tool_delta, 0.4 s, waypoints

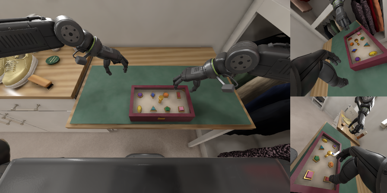R 162 366 274, 0 100 4, -95 -2 31, 50, tips 12 8 104, 20 71 106, 5 70 105, -8 34 54, -18 32 50. L -119 336 344, 0 100 0, -94 1 -34, 50, tips 13 -8 105, 20 -70 106, 5 -71 105, -8 -34 55, -18 -33 50. Base. Head 0 57. Camera 538, 0 84 54, 100 0 0

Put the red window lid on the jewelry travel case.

R499497500501500500499t500500500i500500500m500500500r500500500l500500500 L500501500500500500501t500500500i500500500m500500500r500500500l500500499 B500500500
